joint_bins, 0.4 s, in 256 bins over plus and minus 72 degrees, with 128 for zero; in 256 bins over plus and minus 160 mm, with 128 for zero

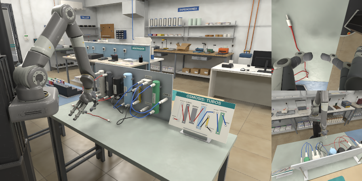R joints -41 35 -6 135 -104 -18 -53, 341 269 101, -4 21 -98, -91 -41 -5, 23, tips 0 -24 158, 30 125 157, 0 22 160, -30 125 157. Torso joints 927. Base. Camera 224 -1013 670, 34 89 -31, 93 -36 -1

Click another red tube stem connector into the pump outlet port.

110 151 113 93 106 101 168 39 128 128 128 128 128 128 128 128 128 128 128 128 128 128 128 128
